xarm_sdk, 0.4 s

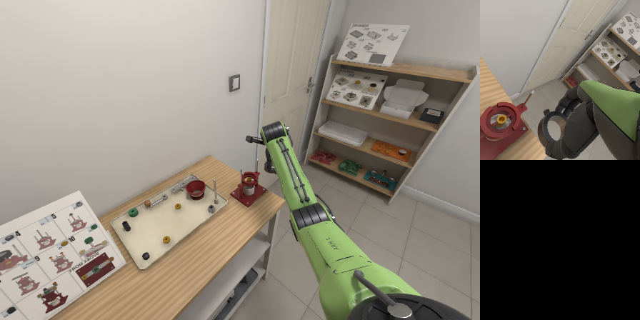R 637 -450 1073, -3 1 -100, 67 -75 -2, 52, tips 15 13 124, 24 79 125, 6 80 125, -10 42 56. Base. Camera 128 -41 1581, 71 -36 -61, -46 -89 0
arm.set_servo_cartesian([636.7, -449.6, 1073.1, -178.7, 0.9, 41.8])
arm.set_gripper_position(461)
arm.move_thumb(15.1, 12.8, 124.5)
arm.move_index(24.1, 79.4, 125.2)
arm.move_middle(6.1, 80.3, 125.3)
arm.move_ring(-10.2, 42.1, 55.8)
base.move(0.0, 0.0, 0.0)

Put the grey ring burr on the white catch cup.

arm.set_servo_cartesian([700.6, -399.0, 1091.9, -178.5, 1.0, 57.0])
arm.set_gripper_position(331)
arm.move_thumb(17.0, 40.7, 119.3)
arm.move_index(22.9, 66.4, 123.3)
arm.move_middle(5.4, 66.1, 122.1)
arm.move_ring(-10.2, 42.1, 55.7)
